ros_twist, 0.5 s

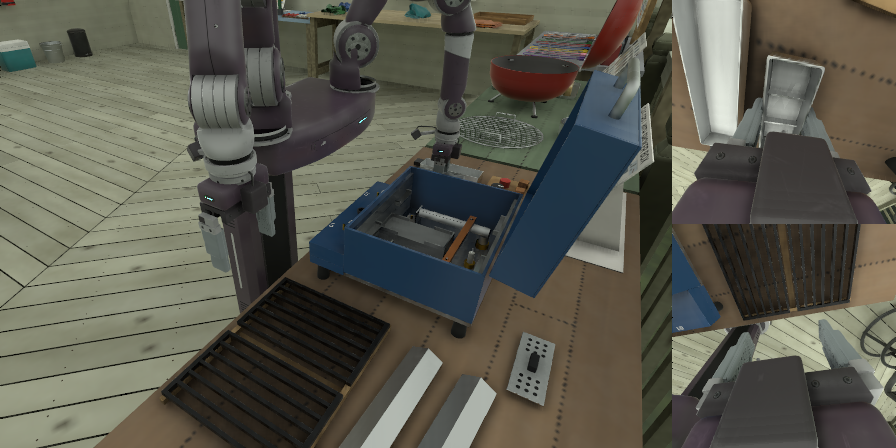R 197 -395 217, 0 1 -100, 0 -100 -1, 94. L 279 343 26, 0 0 -100, 8 -100 0, 55. Base. Camera 582 -745 594, -44 70 -56, 85 53 0

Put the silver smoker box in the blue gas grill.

right_twist: {linear: {x: 0.001, y: 0.001, z: 0.000}, angular: {x: 0.00, y: 0.00, z: 0.00}}
right_gripper: {position: 0.094}
left_twist: {linear: {x: 0.006, y: -0.032, z: 0.105}, angular: {x: 0.00, y: 0.00, z: 0.00}}
left_gripper: {position: 0.045}
cmd_vel: {linear: {x: 0.000, y: 0.000}, angular: {z: 0.000}}
